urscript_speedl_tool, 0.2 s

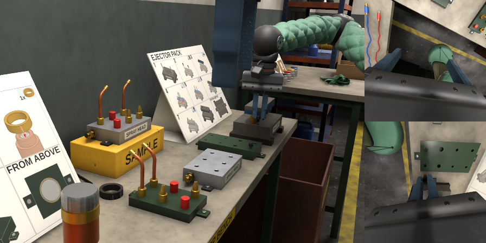R 236 286 1074, 0 100 0, -98 0 18, 12. L 55 52 381, 0 100 0, 27 0 96, 110. Camera 403, 1 28 96, 100 -4 0

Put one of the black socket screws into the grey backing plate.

speedl(in_tool([-0.143, -0.015, -0.178, 0.00, 0.00, 0.00]), a=5) # right
rq_move(254) # right
speedl(in_tool([-0.003, -0.004, 0.000, 0.00, 0.00, 0.00]), a=5) # left
rq_move(0) # left
